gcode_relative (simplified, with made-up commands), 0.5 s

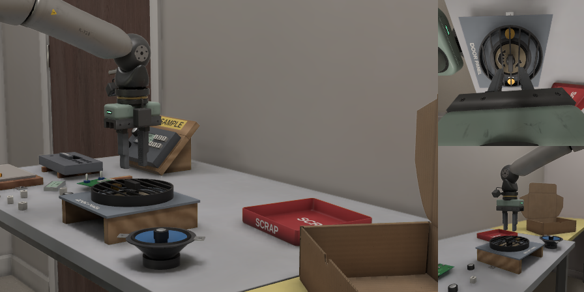R 436 22 135, 0 0 -100, 100 6 0, 34. Camera -320 -1270 408, 60 79 -16, 80 -60 0

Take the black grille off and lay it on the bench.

G91 G1 X-0.8 Y3.0 Z-1.9 A-0.3 B-0.1 C-2.3 S33.6
